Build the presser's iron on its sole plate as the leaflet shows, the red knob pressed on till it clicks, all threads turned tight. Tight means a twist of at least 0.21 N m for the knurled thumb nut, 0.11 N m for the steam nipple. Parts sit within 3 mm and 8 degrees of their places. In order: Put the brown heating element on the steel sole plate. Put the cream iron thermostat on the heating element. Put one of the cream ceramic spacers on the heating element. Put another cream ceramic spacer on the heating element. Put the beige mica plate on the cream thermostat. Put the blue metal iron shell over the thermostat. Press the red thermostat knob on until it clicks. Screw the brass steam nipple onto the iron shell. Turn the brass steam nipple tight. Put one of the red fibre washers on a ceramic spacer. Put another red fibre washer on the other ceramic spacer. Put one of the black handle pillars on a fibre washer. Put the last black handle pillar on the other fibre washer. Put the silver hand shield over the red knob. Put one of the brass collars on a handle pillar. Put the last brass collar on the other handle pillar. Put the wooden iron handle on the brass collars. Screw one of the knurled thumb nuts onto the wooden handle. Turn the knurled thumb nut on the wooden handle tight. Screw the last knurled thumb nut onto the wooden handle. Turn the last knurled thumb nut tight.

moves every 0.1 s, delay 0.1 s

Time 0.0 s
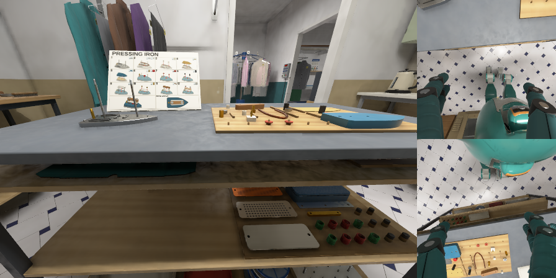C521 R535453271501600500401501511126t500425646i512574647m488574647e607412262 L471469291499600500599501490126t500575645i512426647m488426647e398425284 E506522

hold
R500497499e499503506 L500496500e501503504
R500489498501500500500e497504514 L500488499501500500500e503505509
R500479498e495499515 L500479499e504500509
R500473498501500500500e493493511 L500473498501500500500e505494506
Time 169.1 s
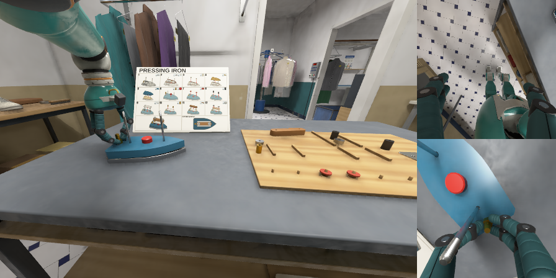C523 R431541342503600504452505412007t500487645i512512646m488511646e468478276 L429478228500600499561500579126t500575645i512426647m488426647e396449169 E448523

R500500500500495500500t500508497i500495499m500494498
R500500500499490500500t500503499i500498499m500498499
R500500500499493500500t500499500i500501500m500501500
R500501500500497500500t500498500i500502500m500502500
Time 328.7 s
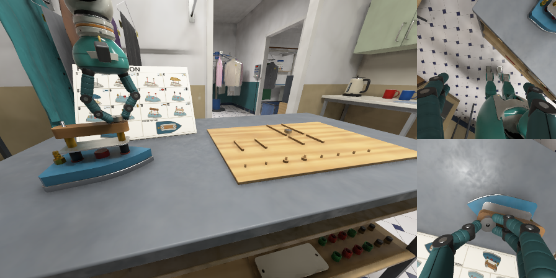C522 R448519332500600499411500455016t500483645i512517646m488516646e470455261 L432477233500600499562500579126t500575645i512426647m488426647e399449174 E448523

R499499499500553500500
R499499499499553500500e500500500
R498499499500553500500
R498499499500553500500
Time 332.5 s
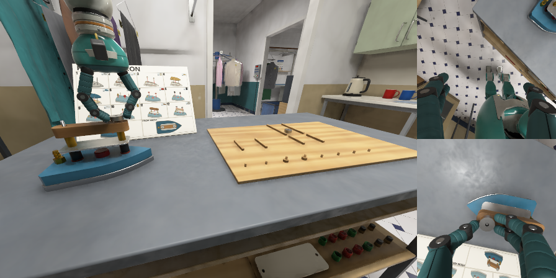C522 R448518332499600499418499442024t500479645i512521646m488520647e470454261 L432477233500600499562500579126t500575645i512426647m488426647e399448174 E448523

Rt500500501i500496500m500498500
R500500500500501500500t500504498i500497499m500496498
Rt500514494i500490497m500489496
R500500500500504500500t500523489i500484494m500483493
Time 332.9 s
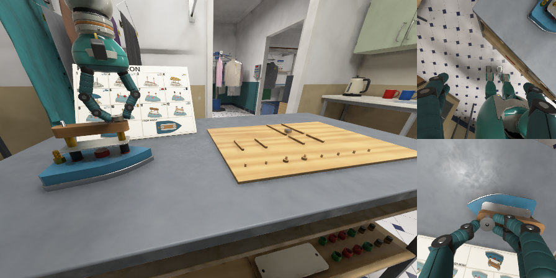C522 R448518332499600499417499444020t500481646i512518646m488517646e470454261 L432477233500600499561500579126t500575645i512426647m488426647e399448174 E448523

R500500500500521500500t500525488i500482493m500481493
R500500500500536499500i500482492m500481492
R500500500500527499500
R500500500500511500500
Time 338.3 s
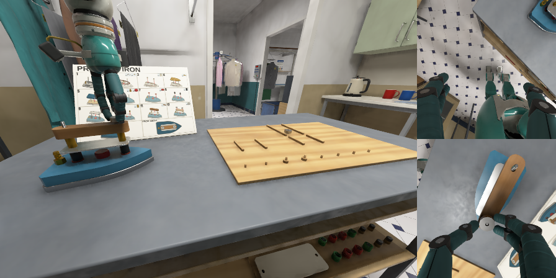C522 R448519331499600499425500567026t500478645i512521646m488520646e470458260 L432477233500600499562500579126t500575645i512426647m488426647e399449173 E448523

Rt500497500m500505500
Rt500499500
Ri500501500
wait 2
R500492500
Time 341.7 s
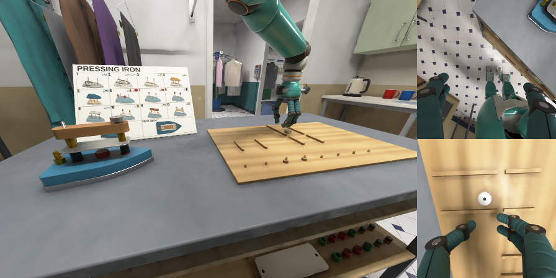C522 R576538385500600499526499403036t500473646i512526647m488526647e519458338 L432477233500600500562500579126t500575645i512426647m488426647e399449173 E448523

R521505509501488500500
R510502504
R502500501500498500500
hold
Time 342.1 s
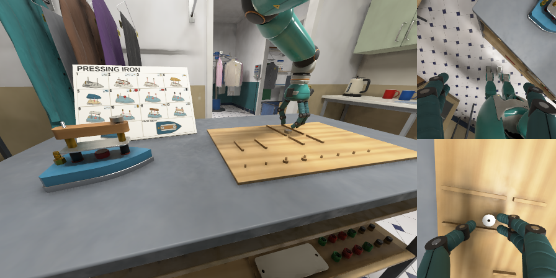C522 R584540388500600500541500409036t500473646i512526647m488526647e529461342 L432477233500600500561500579126t500575645i512426647m488426647e399449173 E448523

R500500500
R500501500
R499507498
R497513496500499500500
R498515496
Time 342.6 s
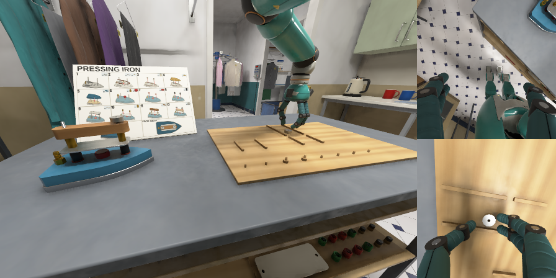C522 R584541388500600500541500409036t500473646i512526647m488526647e529461342 L432477233500600499561500579126t500575645i512426647m488426647e399449173 E448523

R499515498
R499510500
hold
R500500500
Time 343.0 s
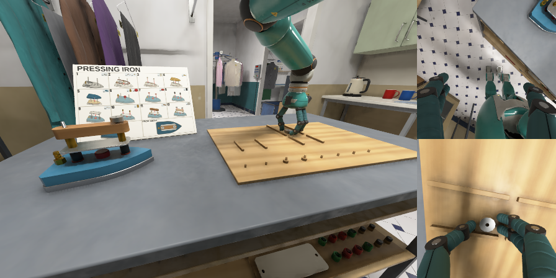C522 R583547387500600500542500409036t500473646i512526647m488526647e529464342 L432477233500600499562500579126t500575645i512426647m488426647e399449173 E448523

Rt500504500i500496500m500496500
Rt500512500i500488500m500488500
Rt500504499i500497499m500497499
Rt500508497i500493498m500494498
Rt500511496i500492497m500492497
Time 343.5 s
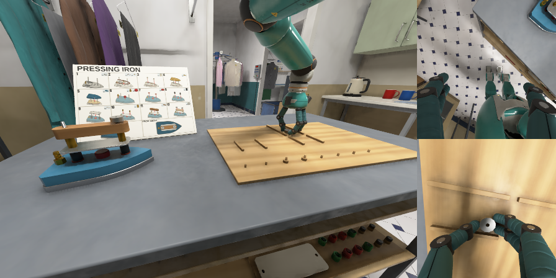C522 R583547387500600500542500409022t500480646i512519647m488519647e529464342 L432477233500600500562500579126t500575645i512426647m488426647e399449173 E448523

hold
hold
Rt500508497m500492498
hold
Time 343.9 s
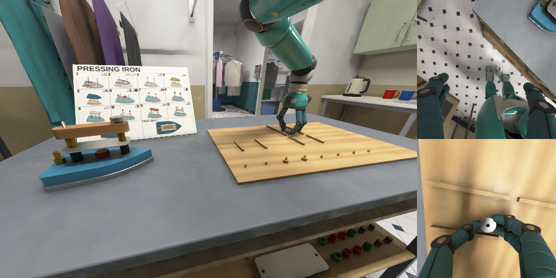C522 R583547387500600500542500409019t500482644i512518646m488519646e529464342 L432477233500600499562500579126t500575645i512426647m488426647e399449173 E448523

R500498500
R500491500
R498483499500499500500
R486477494500492500500
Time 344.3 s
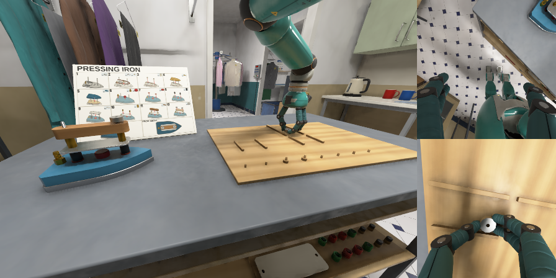C522 R583546387500600500542500409019t500482644i512518646m488518646e528463342 L432477233500600499562500579126t500575645i512426647m488426647e399449173 E448523

R472475489500484500500
R459479484500477499500
R452485481500473499500
R449489480500471500500
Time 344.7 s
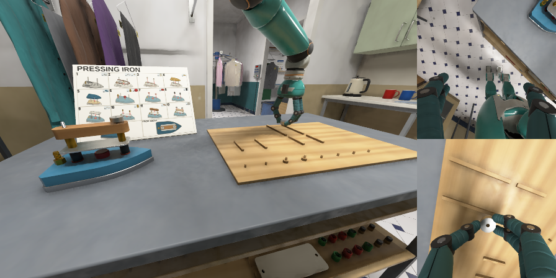C522 R573536382500600500560500420019t500482644i512518646m488518646e517455337 L432477233500600499562500579126t500575645i512426647m488426647e399449173 E448523

R449490480500471500500
R448490479500471499500
R448489479500471499500
R449489479499471500500
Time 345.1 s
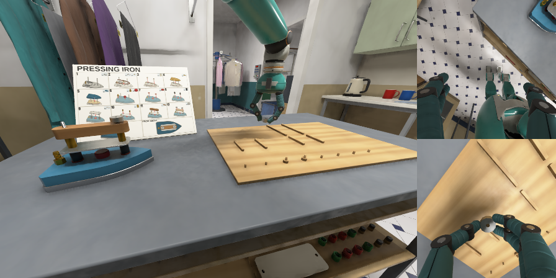C522 R550531373501600501588500453019t500482644i512518646m488518646e500447324 L432477233500600499562500579126t500575645i512426647m488426647e399449174 E448523

R449490480499471500500
R449490480500471500500
R449490479500471500500e480485461
R449489479500471500500
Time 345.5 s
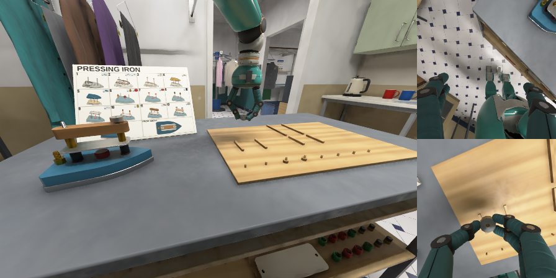C522 R525526363501600502600499501019t500482644i512518646m488518646e485439302 L432477233500600499562500579126t500575645i512426647m488426647e399449174 E448523

R449489480500471500500
R449490480500471500500
R449489480500471500500e486501462
R449489480500470500500e486507462
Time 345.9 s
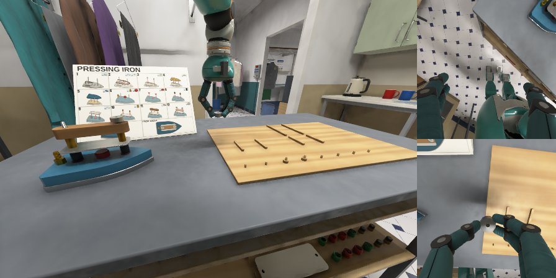C522 R506522356501600503592498539019t500482644i512518646m488518646e480436289 L432477233500600499562500579126t500575645i512426647m488426647e399449174 E448523

R449490479500471500500e487512464
R449490479500471500500e490512466
R449489480500471500500e494507471
R449489480500471501500
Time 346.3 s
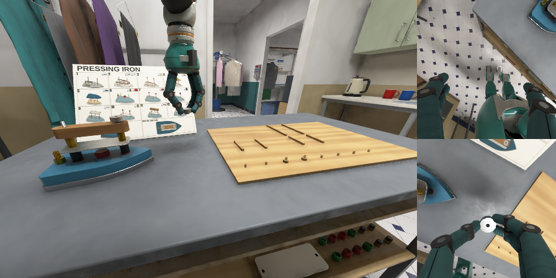C522 R483518347500600503566497575019t500482644i512518646m488518646e474441273 L432477233500600499561500579126t500575645i512426647m488426647e399449174 E448523

R449492479499471501500
R448492479500471501500
R448495479500470500500
R449498480500470500500
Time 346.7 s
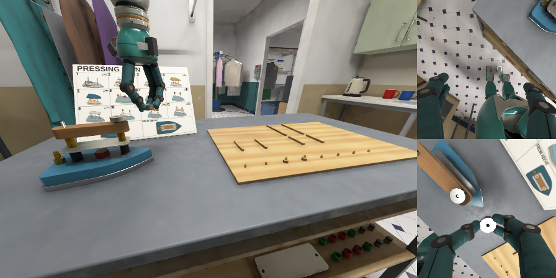C522 R461514338499600503528498596019t500482644i512518646m488518646e473442263 L432477233500600499562500579126t500575645i512426647m488426647e399449174 E448523

R449500480500471501500
R451501481500472501500
R454501482500474501500
R465502486500480501500
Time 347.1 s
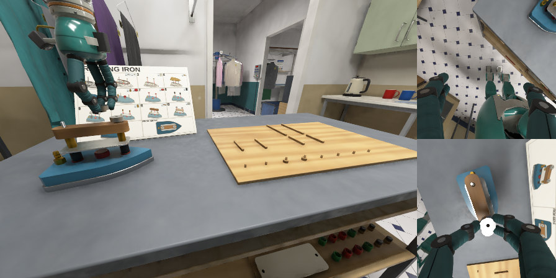C522 R439513329498600502484497599019t500482644i512518646m488518646e473444261 L432477233500600499562500579126t500575645i512426647m488426647e399449174 E448523

R477501491500487501500
R489500496500494501500
hold
hold
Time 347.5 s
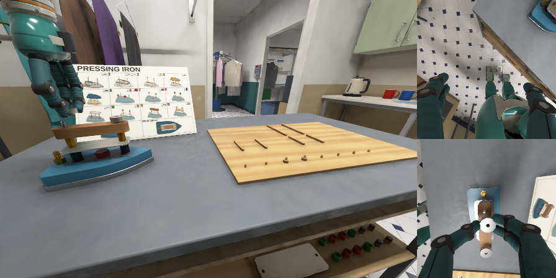C522 R428514325497600502463497593019t500482644i512518646m488518646e472446263 L432477233500600499562500579126t500575645i512426647m488426647e399449174 E448523

hold
R500500500
R498501498
R497501497
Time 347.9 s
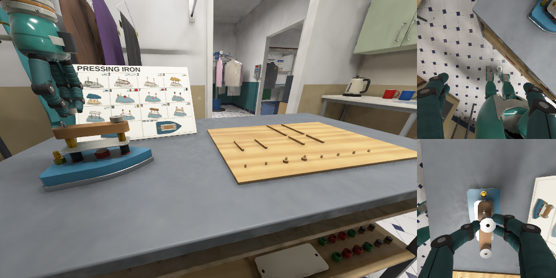C522 R427514324496600502463497593019t500482644i512518646m488518646e472446262 L432477233500600499562500579126t500575645i512426647m488426647e399449174 E448523

R496502496
R496502496
R497502497e501497500
R497501497e501497501
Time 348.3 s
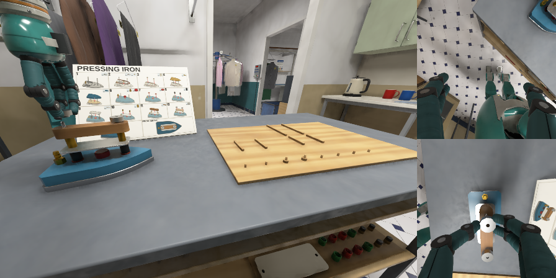C522 R426515323496600502463497593019t500482644i512518646m488518646e472447262 L432477233500600499561500579126t500575645i512426647m488426647e399449174 E448523

R497502498e500500501
R498504498e499503500
R499506499
R499504500
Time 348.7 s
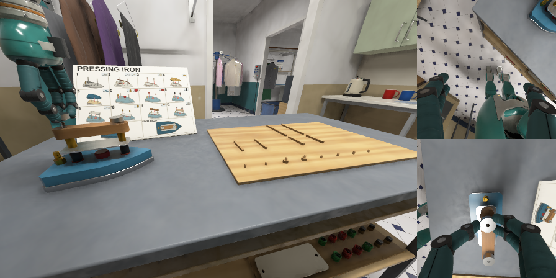C522 R425516322496600502463497593019t500482644i512518646m488518646e472447262 L432478233500600499561500579126t500575645i512426647m488426647e399449173 E448523

R500505500
R500505500
R500505500
R500505500
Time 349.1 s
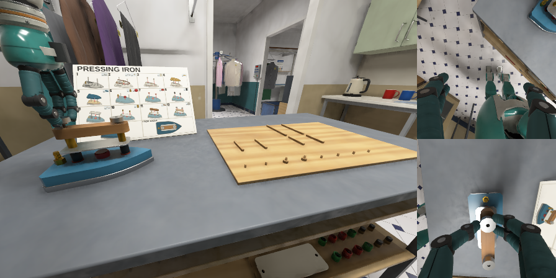C522 R425519322496600502463497593019t500482645i512518645m488518646e472448262 L432477233500600499562500579126t500575645i512426647m488426647e399449173 E448523

R500503500
R500500500
hold
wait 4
R500500500499521501500
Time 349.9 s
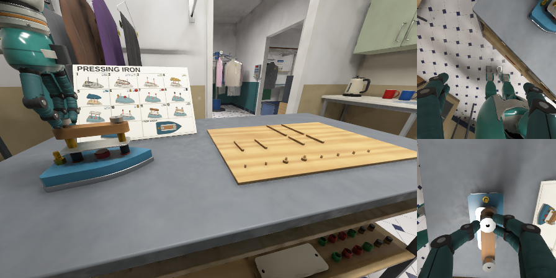C522 R425519322496600502463497593019t500482644i512518646m488518646e472449262 L432477233500600499562500579126t500575645i512426647m488426647e399449173 E448523

R500500500498543501500t500510497i500493498m500491497
R500500500497552501500
R500500500498552501500i500492498
R500500500498552500500
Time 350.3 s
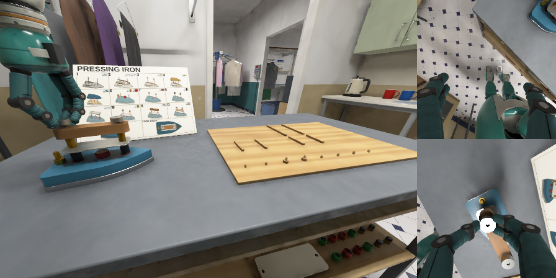C522 R425519322496600501513499599018t500482645i512517646m488518646e471450262 L432477233500600499562500579126t500575645i512426647m488426647e399449173 E448523

R500500500498553500500
R500501501498553501500
R500500501498552501500e500501500
R500500500498552501500t500511496i500494498
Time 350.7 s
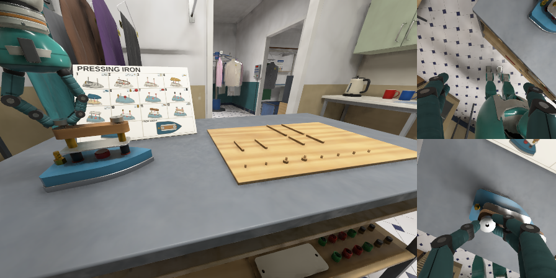C522 R424519322496600502579502561018t500481645i512517646m488517645e471452261 L432477233500600499562500579126t500575645i512426647m488426647e399449173 E448523

R500500500498553501500
R501500501497553501500
R501500501497552501500
R501500500498552500500
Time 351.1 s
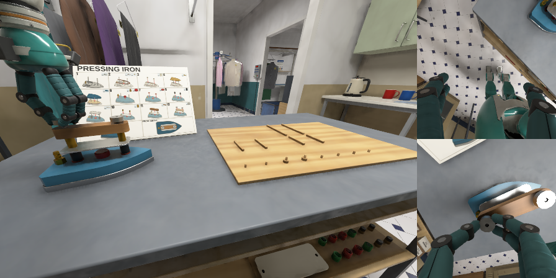C522 R424519322496600501597505478018t500481645i512516645m488516645e471454261 L432477233500600499562500579126t500575645i512426647m488426647e399449173 E448523

R501500500498553500500
R501500500498553501500e500500500
R502500500498552501500
R502500500498552501500
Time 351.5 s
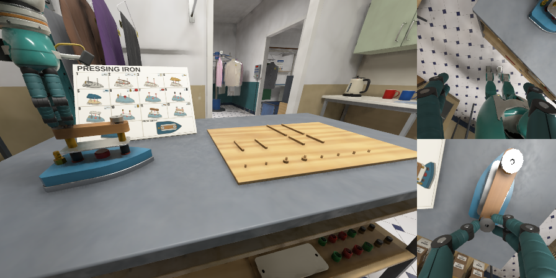C522 R424519322496600501561504421018t500481645i512516645m488516645e471455261 L432477233500600499561500579126t500575645i512426647m488426647e399449173 E448523

R502500500498553500500
R502500499497553500500
R502500499497552501500
R502500499498552501500e500500499
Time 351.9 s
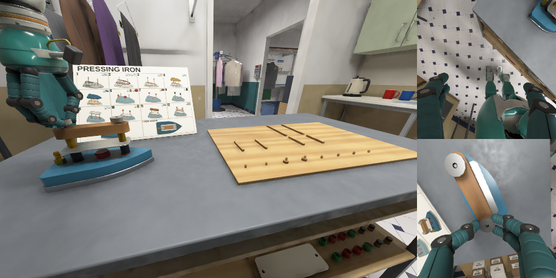C522 R424519323496600501487501401018t500481645i512516645m488517645e470456261 L432478233500600499561500579126t500575645i512426647m488426647e399449173 E448523

R501500499498553500500
R501500499498553501500
R501500499498552501500
R501500498497552501500
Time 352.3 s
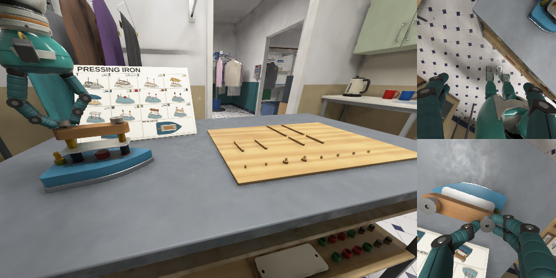C522 R425519323496600502421498439018t500482645i512516645m488517646e470457261 L432478233500600499562500579126t500575645i512426647m488426647e399449173 E448523

R500500498497552501500
R500500498498552501500e499499499
R500500498498549500500t500508497i500495499m500494498
R500500499499531500500t500503499i500498499m500498499
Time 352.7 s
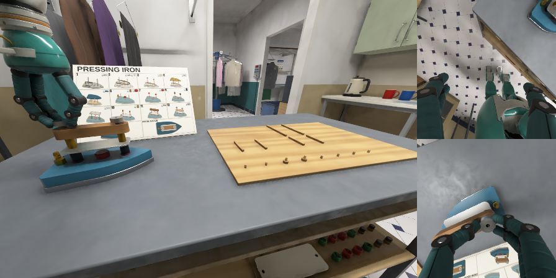C522 R425519322496600501401496512018t500482645i512517646m488517646e470458260 L432478233500600499562500579126t500575645i512426647m488426647e399449173 E448523

Rt500499500i500501500m500501500
R500499499t500498500i500502500m500502500
R500498500500498500500t500496500i500503500m500503500
R500497500500492500500t500495500i500504500m500503500
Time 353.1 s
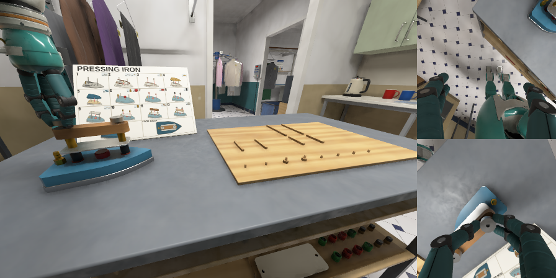C522 R425519322496600502408496539021t500481645i512519646m488520646e470458260 L432477233500600500562500579126t500575645i512426647m488426647e399449173 E448523

R500497500500483500500t500494500i500505500m500505500
R500499500501467500500m500504500
R500500501502453500500i500503500
R500500501502446499500
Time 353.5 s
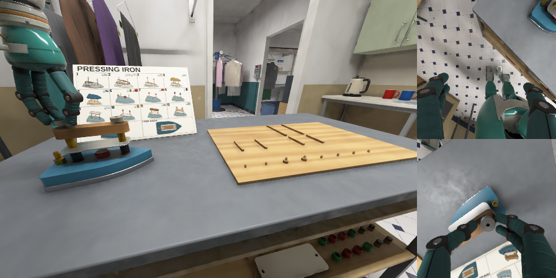C522 R425518322496600501401496512032t500475645i512523646m488524646e470457260 L432477233500600500562500579126t500575645i512426647m488426647e399449173 E448523

R500499500502445499500e501495501
R500500500502445500500
R499500500502445500500
R500501501503445499500
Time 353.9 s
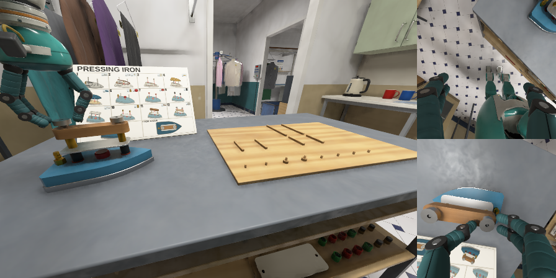C522 R425518322496600501430498429034t500474645i512525646m488525646e470456261 L432477233500600500562500579126t500575645i512426647m488426647e399449173 E448523

R500500501503445499500
R499499500502445499500e501495501
R499500500502445499500
R499500500502445500500
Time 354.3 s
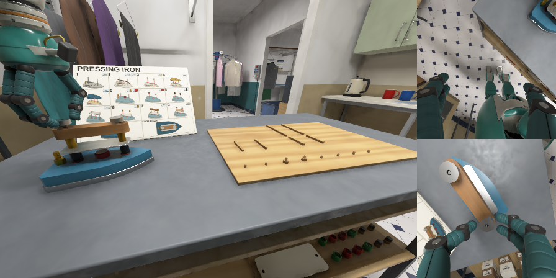C522 R425518322496600501505501400034t500474645i512525646m488525646e471455261 L432478233500600499562500579126t500575645i512426647m488426647e399449173 E448523

R500500500502445500500
R500500500502445499500
R500500499503445499500e501494499
R499500499502445499500
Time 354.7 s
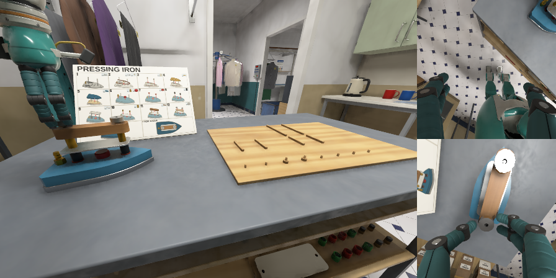C522 R425518322496600501570504428034t500474645i512525646m488525646e471455261 L432477233500600499562500579126t500575645i512426647m488426647e399449173 E448523

R499499499502445499500
R500500500502446500500
R501500500502446500500
R500500500502445500500
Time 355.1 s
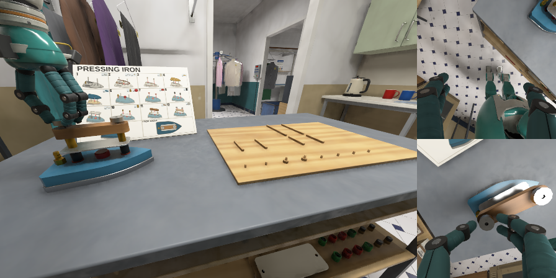C522 R424518322496600501599504512034t500474645i512525646m488525646e471452261 L432477233500600499562500579126t500575645i512426647m488426647e399449173 E448523

R500500499502445499500
R500500499503445499500
R500500500503445500500e501493500
R501500500502445499500
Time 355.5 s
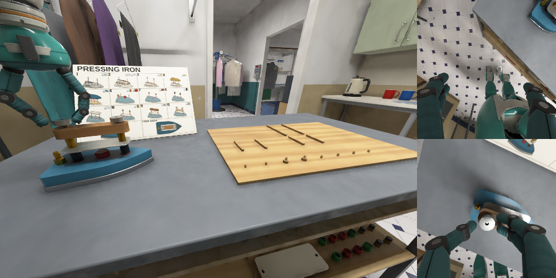C522 R424518322496600502559501581034t500474645i512525646m488525646e471451261 L432477233500600499562500579126t500575645i512426647m488426647e399449173 E448523

R501499500502445499500
R500500499502445499500
R500500500502449499500
R500500501501468500500
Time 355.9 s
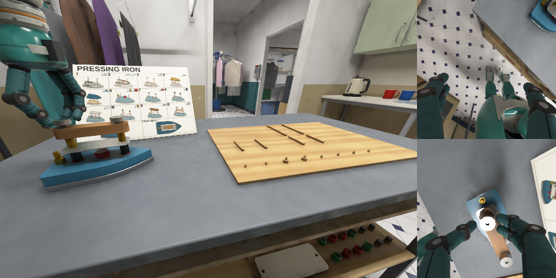C522 R425518322496600501481498598034t500474645i512525646m488525646e471449262 L432477233500600499562500579126t500575645i512426647m488426647e399449173 E448523

R500500500500488500500
hold
hold
R500501500t500503500i500497500m500497500
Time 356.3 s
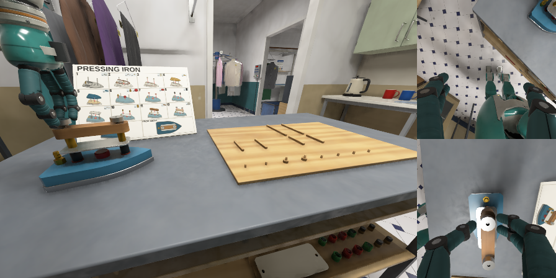C522 R425518322496600501462498593034t500474645i512525646m488525646e472448262 L432477233500600499562500579126t500575645i512426647m488426647e399449173 E448523

R500502500500501500500t500510500i500490500m500489500
R500502500t500502500i500498500m500498500
R500501500500501500500t500501500i500499500m500499500
Rt500504500i500496500m500501500
